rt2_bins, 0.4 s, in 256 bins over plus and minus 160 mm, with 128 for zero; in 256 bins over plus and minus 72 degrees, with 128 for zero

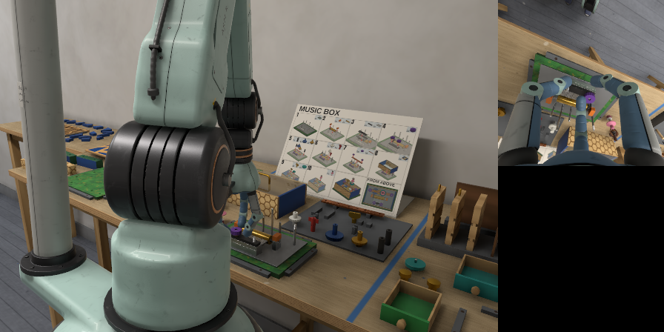R 290 146 91, 0 -1 -100, 9 100 -1, 34, tips 0 -25 147, 22 12 147, -22 13 147. Base. Camera -289 -337 466, 75 59 -30, 62 -78 1

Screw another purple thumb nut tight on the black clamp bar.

0 132 178 125 128 129 190 194 128 128 128 128 128 128 128 128 128 128 128 128
